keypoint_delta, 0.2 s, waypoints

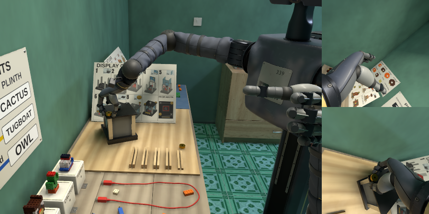R -200 456 972, 0 100 0, -90 0 43, 30, tips 16 25 124, 24 69 125, 6 70 125, -10 41 63, -22 39 56. L 155 126 336, -98 -14 -12, -15 22 97, 96, tips 15 12 123, 21 -106 124, 4 -106 125, -13 -107 122, -28 -104 102. Base. Camera 608, 1 40 92, 100 -3 0

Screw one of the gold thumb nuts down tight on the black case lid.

R499499501493501547510501450t500500500m500501500r500500504l500500502 L500500500 B500500500
